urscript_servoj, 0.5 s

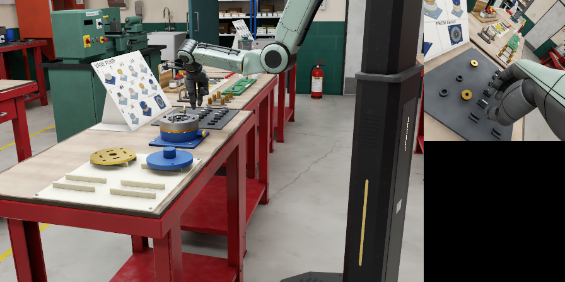R joints -8 17 81 -38 -86 72, 645 -43 79, 2 -4 -100, 42 -91 5, 26, tips 20 34 148, 31 79 150, 8 79 150, -13 48 80. Torso joints 813. Base. Camera -507 1352 490, 58 -76 -30, -80 -60 -2
servoj([-0.1430, 0.2893, 1.4176, -0.6644, -1.4937, 1.2651])
rq_move(197)
set_thumb([0.020, 0.034, 0.148])
set_index([0.031, 0.079, 0.150])
set_middle([0.008, 0.079, 0.150])
set_ring([-0.013, 0.048, 0.080])
set_torso([0.813])
set_base([0.000, 0.000, 0.0000])

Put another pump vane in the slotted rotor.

servoj([-0.1189, 0.3377, 1.2608, -0.6873, -1.4423, 1.3752])
rq_move(196)
set_thumb([0.020, 0.033, 0.148])
set_base([0.000, 0.000, -0.0001])
